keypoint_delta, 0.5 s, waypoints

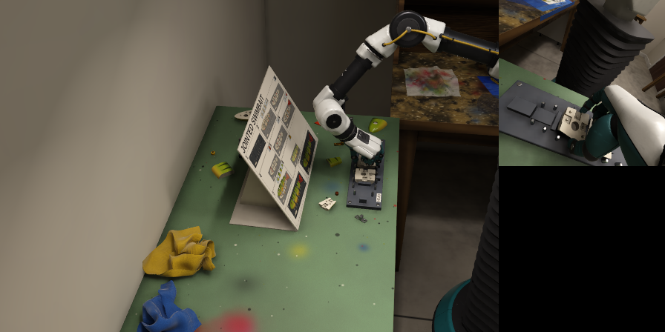R 284 1184 1473, 5 97 22, 96 1 -26, 30, tips 15 16 124, 15 77 126, 7 45 63, -10 43 56, -22 42 51. Base. Camera 1226, -3 63 78, 100 5 0

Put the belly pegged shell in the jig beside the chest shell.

R500500500494500501505500498t500495500i500505500m500500500r500500500l500500500 B500500500
